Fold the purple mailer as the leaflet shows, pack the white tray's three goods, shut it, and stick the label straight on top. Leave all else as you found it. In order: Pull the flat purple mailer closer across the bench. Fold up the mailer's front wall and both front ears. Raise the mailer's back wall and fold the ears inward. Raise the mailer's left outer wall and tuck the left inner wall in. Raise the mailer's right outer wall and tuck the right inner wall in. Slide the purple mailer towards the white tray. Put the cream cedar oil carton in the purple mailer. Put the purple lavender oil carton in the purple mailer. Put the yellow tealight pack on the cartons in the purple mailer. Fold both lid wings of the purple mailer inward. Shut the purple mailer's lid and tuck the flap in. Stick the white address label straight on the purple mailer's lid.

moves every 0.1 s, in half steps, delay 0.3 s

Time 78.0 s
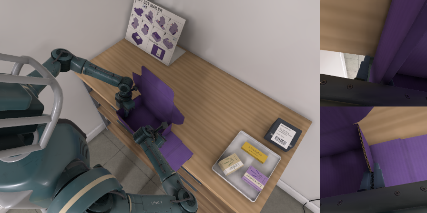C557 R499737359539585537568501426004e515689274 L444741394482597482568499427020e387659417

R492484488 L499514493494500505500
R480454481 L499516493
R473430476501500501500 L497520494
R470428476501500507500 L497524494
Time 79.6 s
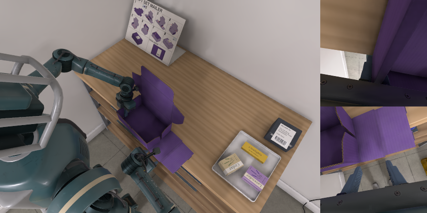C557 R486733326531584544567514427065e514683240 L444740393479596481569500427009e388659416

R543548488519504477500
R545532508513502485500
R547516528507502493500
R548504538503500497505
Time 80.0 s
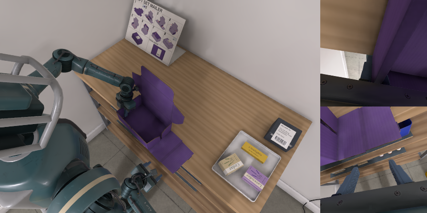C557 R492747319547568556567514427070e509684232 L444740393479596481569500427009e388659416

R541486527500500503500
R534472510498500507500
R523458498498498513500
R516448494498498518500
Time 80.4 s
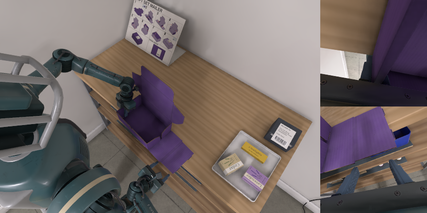C557 R502750324551563559567514427075e511683234 L444740393479596481569500427009e388659416

R512442495500498521500
R510440499502498523500
R504440507503496527500
R498438513503494530500
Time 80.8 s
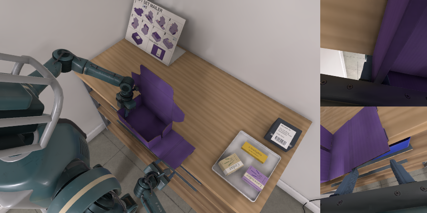C557 R505740323543569558566520428075e515672229 L445740393481596478570498429009e387660417

R491440519504494531500
R485442525504492531500
R479448533504490534500
R473452538505490536500
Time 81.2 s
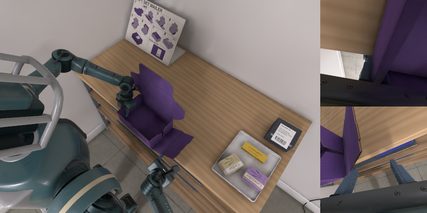C557 R505727324524575561563536431075e517660225 L445740393482596478571497429009e387660417

R465458542507490534500
R461466546507488534508
R461480546506486533500
R465492548504486529500e517516536
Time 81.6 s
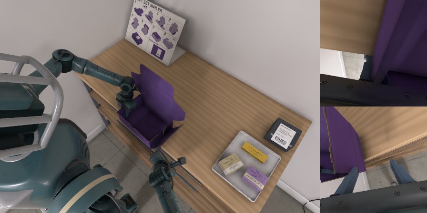C557 R499716331501576565558553437075e519656226 L445740393481596478570498429009e388660416

R468504545503486524500
R472514544502488523481
R477524540499488520500
R478528539496488517500
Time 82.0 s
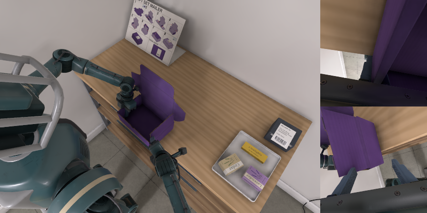C557 R491714341478572566551566445082e522659233 L445740393481596479570498428009e388660416

R477530537495486515500
R479530536490486512471
R483534526469484499500
R491536517448484482480
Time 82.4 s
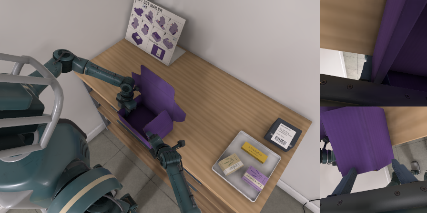C557 R486718347464569563548572449077e524666243 L445740393480596479570499428009e389660416

R497536511438484473500e515500627
R498536510440488476500
R498528507462494486500
R498522504486498494500
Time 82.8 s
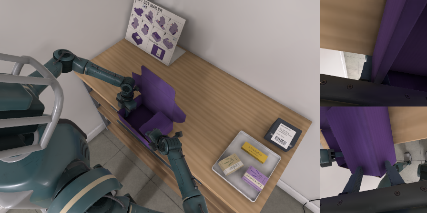C557 R484723351461584539557555438045e527668262 L445740393480596480570500428009e389660416

hold
hold
hold
R506516497
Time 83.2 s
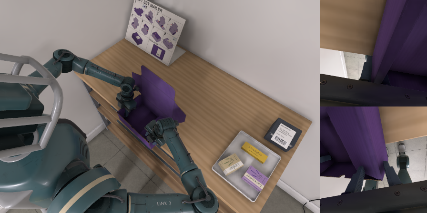C557 R484725352468593518564535432045e527667272 L445740393480596480570500428009e389660416

R513514491499498501500
R519512485497496500500
R521508481500498500500
R516498488507500502500
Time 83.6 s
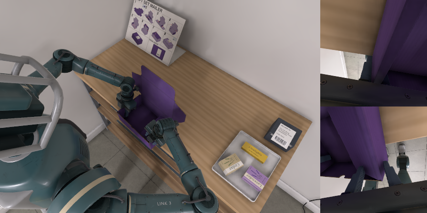C557 R484726352467593518564536432045e527667271 L445740393480596480570499428009e389660416

R512490489511502506500
R506484495515504508500
R504482499515504508500
R503490500510504505500
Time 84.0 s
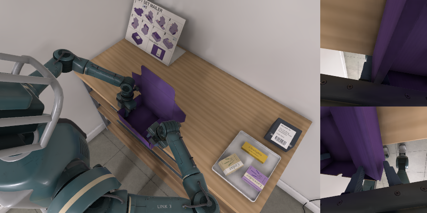C557 R487725349464591521565541435044e527667265 L445740393480596480570499428009e389660416

hold
R501502501500500500500
hold
hold
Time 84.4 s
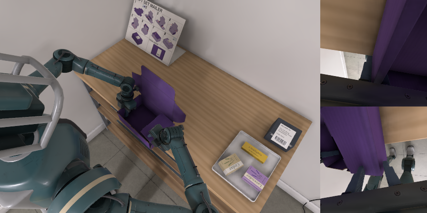C557 R487722349461587530561549438043e527666260 L445740393480596480569499428009e389660416

L501502501500500500500
hold
R501500501
hold
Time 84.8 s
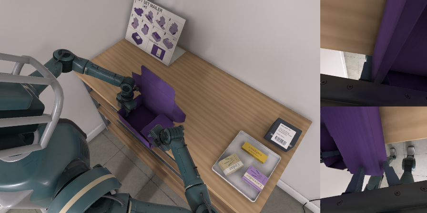C557 R487722349461587530561549438043e527666260 L445740393480596480569500428009e388660416

hold
hold
R494504505
R490504509500500497500
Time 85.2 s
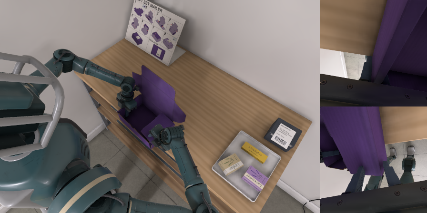C557 R487721349461587530561549438043e527666260 L445740393480596480570500428009e389660416

R487504512499502496500
R488504511497502494500
R493512507492500494500
R498524504485496495500
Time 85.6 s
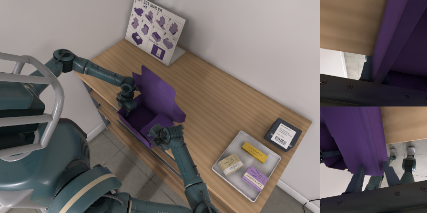C557 R486722350462587530562549438043e527667262 L445740393480596480570500428009e389659416

R503530503482496495500
R504530502482496495500
R503520500
R500510500
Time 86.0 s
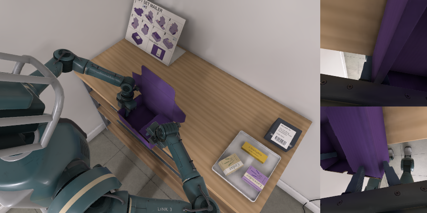C557 R485725351465591522564540435044e527668268 L445740393480596480570500428009e389659416

hold
hold
R507516502490496507489 L500506500
R514530503477492507482 L500510500
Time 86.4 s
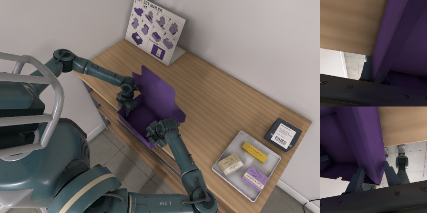C557 R485728352466592517565536434044e526668271 L445740393480596480570500428009e389659416

R517548498452494489500 L500514500
R517552492435496467466 L500516500
R512534495450498469500
R513524491477500483500
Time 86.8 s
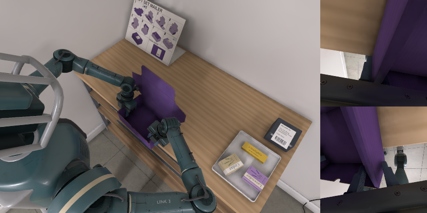C557 R487733351465594500568525431026e525670280 L445740393480596480570500428009e389660416

R513518491
R513516491 L497518500
R513516491
Re501494504
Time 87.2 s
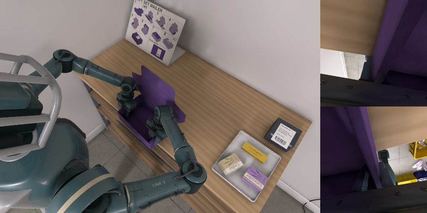C557 R487734352476595481571503429024e522669292 L445740393480596480570500428009e389660416

hold
hold
hold
R518514487495502494510
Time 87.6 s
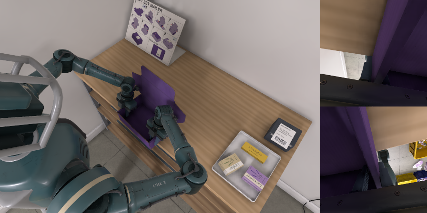C557 R487734352476595481571503429024e522668292 L445740393480596480570500428009e389660416

R524514481495502494505
R524510481
R524508478494500497500
R522504480
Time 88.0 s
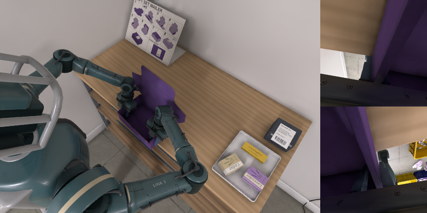C557 R488734351477595480570502429036e523668291 L445740393480596480570500428009e389660416

R521498481
R521492484
R519490485495502494505
hold
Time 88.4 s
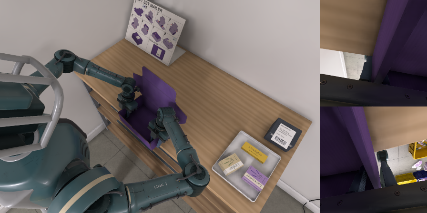C557 R489734349476595481571504429034e523667289 L447740392480596480569499428009e390660416

R515502492
R513528494
R512554492
R510554491
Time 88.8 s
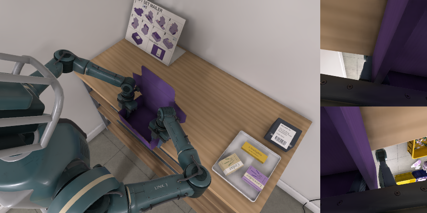C557 R490732348477595480570502429032e524666289 L447740392481596479569498428009e389660416

R512542486
R513534485
R513534485
R512536484
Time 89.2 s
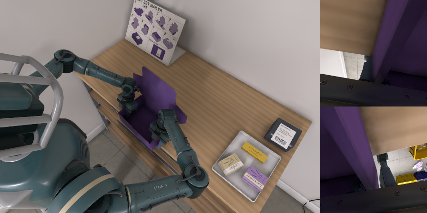C557 R490738349476595481570504429032e523669289 L447740392480596480570499428009e390660416

R511538482
R512538481
hold
hold
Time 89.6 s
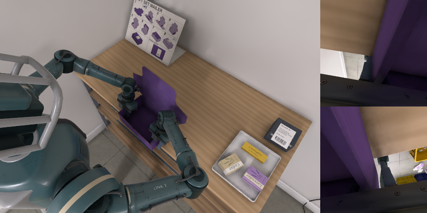C557 R491739350477596483570504429032e522670289 L447740392480596480570500428009e390660416

R511518479
R511502479
R511494479
R511492482
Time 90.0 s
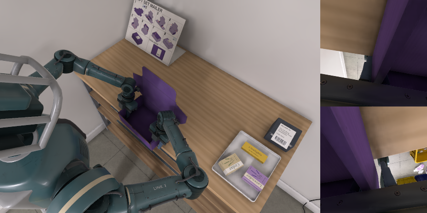C557 R491740350479596484571504429033e523670289 L447740392480596480570500428009e390660416

R510490488
R509490492494502503490
R503490497
R498492504496502501471
